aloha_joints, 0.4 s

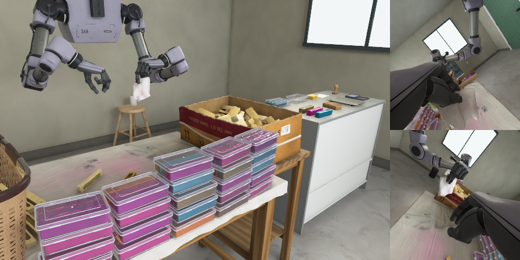R joints 20 21 95 -111 98 117, 460 -160 332, 4 20 -98, 17 96 21, 14, tips 15 32 124, 22 61 125, 5 61 125, -11 40 66, -27 37 60. L joints 16 6 95 -104 101 107, 410 52 342, -4 -50 -86, 8 86 -50, 0, tips 15 -37 126, 21 -52 126, 5 -49 127, -12 -43 56, -28 -40 51. Torso joints 522. Base. Camera 1673 -647 589, -73 60 -32, 63 77 2
[0.272, 0.106, 1.657, -1.814, 1.771, 1.874, 0.00, 0.015, -0.037, 0.126, 0.021, -0.052, 0.126, 0.005, -0.049, 0.127, -0.012, -0.043, 0.056, -0.028, -0.040, 0.051, 0.354, 0.358, 1.664, -1.931, 1.711, 2.038, 0.15, 0.015, 0.032, 0.124, 0.022, 0.061, 0.125, 0.005, 0.061, 0.125, -0.011, 0.040, 0.066, -0.027, 0.037, 0.060, 0.522, 0.000, 0.000, 0.000]

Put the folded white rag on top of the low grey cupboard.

[0.274, 0.109, 1.657, -1.811, 1.771, 1.874, 0.00, 0.016, -0.055, 0.120, 0.020, -0.044, 0.123, 0.005, -0.041, 0.122, -0.012, -0.043, 0.056, -0.027, -0.040, 0.051, 0.356, 0.355, 1.663, -1.933, 1.712, 2.038, 0.15, 0.015, 0.031, 0.125, 0.022, 0.061, 0.125, 0.005, 0.062, 0.125, -0.011, 0.040, 0.066, -0.027, 0.037, 0.060, 0.522, 0.013, 0.084, -0.003]
